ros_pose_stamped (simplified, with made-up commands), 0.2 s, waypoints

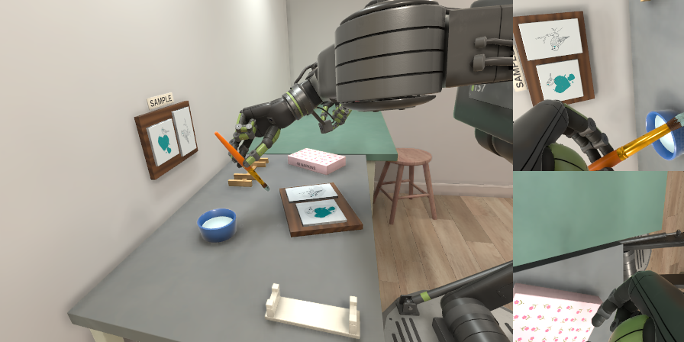R 363 -342 120, 50 64 -59, -71 -8 -70, 8, tips 15 30 125, 16 63 125, 7 44 75, -10 40 66, -22 39 59. L 559 52 154, 43 70 -58, -85 52 0, 8, tips 16 -34 124, 25 -56 125, 6 -58 125, -10 -43 56, -22 -42 51. Base. Camera 433 568 341, 18 -91 -38, -98 -15 -11
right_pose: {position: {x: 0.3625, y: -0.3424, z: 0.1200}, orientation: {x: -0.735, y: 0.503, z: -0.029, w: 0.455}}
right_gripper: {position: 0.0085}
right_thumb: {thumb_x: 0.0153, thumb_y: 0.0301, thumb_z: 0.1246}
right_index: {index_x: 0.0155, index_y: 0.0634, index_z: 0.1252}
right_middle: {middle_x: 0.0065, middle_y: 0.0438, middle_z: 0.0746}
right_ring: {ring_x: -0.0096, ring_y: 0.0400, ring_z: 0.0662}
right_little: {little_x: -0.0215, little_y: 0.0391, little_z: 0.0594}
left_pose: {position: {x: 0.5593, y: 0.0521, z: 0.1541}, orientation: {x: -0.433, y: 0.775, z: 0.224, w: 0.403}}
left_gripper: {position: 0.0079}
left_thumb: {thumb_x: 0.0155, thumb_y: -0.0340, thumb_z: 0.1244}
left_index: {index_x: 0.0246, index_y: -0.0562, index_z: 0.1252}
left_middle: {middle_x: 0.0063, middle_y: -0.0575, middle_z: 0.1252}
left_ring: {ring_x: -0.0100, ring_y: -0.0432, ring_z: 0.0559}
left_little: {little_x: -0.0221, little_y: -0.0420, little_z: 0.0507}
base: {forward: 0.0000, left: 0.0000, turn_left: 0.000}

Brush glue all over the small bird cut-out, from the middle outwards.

right_pose: {position: {x: 0.3626, y: -0.3422, z: 0.1194}, orientation: {x: -0.735, y: 0.503, z: -0.029, w: 0.454}}
right_thumb: {thumb_x: 0.0152, thumb_y: 0.0305, thumb_z: 0.1243}
right_index: {index_x: 0.0154, index_y: 0.0638, index_z: 0.1252}
right_middle: {middle_x: 0.0065, middle_y: 0.0437, middle_z: 0.0746}
right_ring: {ring_x: -0.0096, ring_y: 0.0401, ring_z: 0.0664}
right_little: {little_x: -0.0214, little_y: 0.0391, little_z: 0.0595}
left_pose: {position: {x: 0.5142, y: 0.0191, z: 0.1515}, orientation: {x: -0.434, y: 0.774, z: 0.227, w: 0.401}}
left_gripper: {position: 0.0000}
left_thumb: {thumb_x: 0.0181, thumb_y: -0.0506, thumb_z: 0.1185}
left_index: {index_x: 0.0217, index_y: -0.0476, index_z: 0.1216}
left_middle: {middle_x: 0.0057, middle_y: -0.0501, middle_z: 0.1214}
left_ring: {ring_x: -0.0102, ring_y: -0.0430, ring_z: 0.0558}
left_little: {little_x: -0.0217, little_y: -0.0421, little_z: 0.0507}
